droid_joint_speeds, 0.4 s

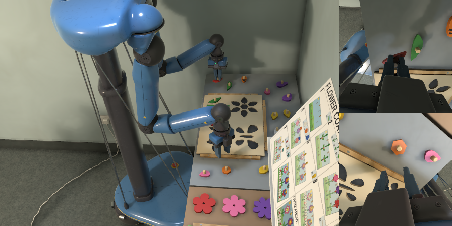R joints 20 -16 128 0 -112 42, 310 -300 72, 0 0 -100, -89 -46 0, 35. L joints 3 -4 117 -1 -113 62, 399 237 72, 0 1 -100, 91 -41 0, 11. Torso joints 665. Base. Camera 133 -1282 1185, -1 76 -65, 99 -9 -13

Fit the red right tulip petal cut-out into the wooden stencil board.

[0.00, 0.00, 0.00, 0.00, 0.00, 0.00, 0.63, -0.87, -0.10, 0.10, -0.01, 0.02, 0.32, 1.00, 0.000, 0.000, 0.000, 0.000]
